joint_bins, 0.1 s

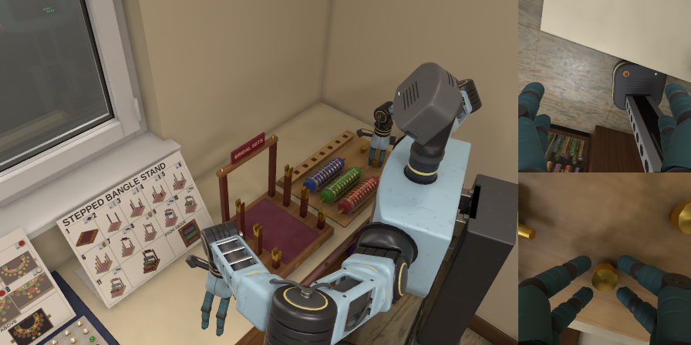R joints 90 108 -127 88 -89 53 -117, 222 -616 40, -1 0 -100, 11 -99 0, 24, tips 19 -20 131, 19 20 131, -19 20 131, -19 -20 131. L joints -17 121 11 128 -71 66 -48, 368 299 256, 0 0 -100, 0 -100 0, 112, tips 19 66 131, 19 -66 131, -19 -66 131, -19 66 131. Torso joints 813. Base. Camera 50 791 1174, 32 -67 -66, -90 -43 0

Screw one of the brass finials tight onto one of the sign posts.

128 128 128 128 128 128 128 56 128 128 128 128 128 128 128 128 128 128 128 128 128 128 128 128 128 128 128 255 128 128 128 128 128 128 128 128 128 128 128 128 128 128 128 128
